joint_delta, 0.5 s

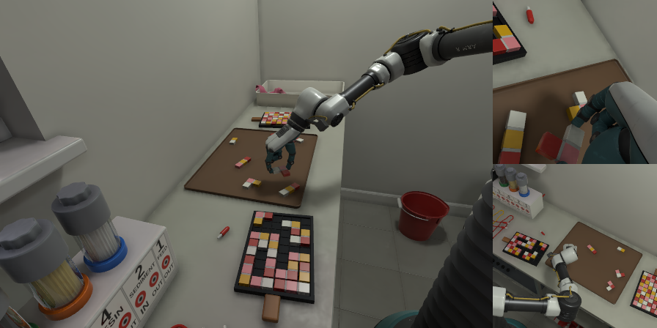R joints -24 75 102 53 -33 26, 410 -519 64, 1 0 -100, 100 -3 1, 26, tips 15 18 124, 15 75 125, 6 44 64, -10 41 57, -21 41 52. Torso joints 364. Base. Camera 678 130 526, -20 -82 -53, -96 28 -7

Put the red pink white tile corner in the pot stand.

R657163640165145608485t501511498i501488498m500501499r500502498l500500500
